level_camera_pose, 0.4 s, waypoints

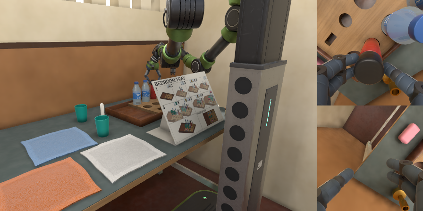R 114 264 1680, 0 100 0, -5 0 -100, 51, tips 0 -35 145, 12 34 147, -12 34 147. L -38 297 1464, 3 100 0, -100 3 5, 35, tips 0 26 145, 12 -26 146, -12 -25 146. Base. Camera 448, 0 31 95, 100 0 0
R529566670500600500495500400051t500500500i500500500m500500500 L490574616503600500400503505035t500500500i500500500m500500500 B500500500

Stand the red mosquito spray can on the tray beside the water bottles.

L490577616503600500400503505020t500486496i500512496m500511497
